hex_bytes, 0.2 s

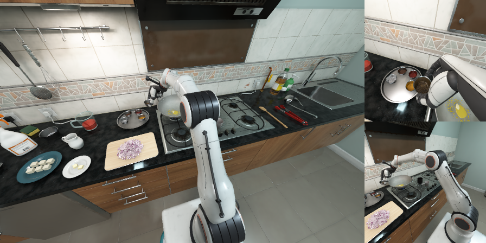R -242 495 767, -45 88 -15, -29 1 96, 36, tips 22 27 177, 22 104 178, 9 64 89, -14 61 80, -31 60 72. Base. Head -16 42. Camera 679, 0 67 74, 100 0 0

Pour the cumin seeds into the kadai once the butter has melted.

800800800800800800D8C800800800800800800800800800800800800800800800800800800800800
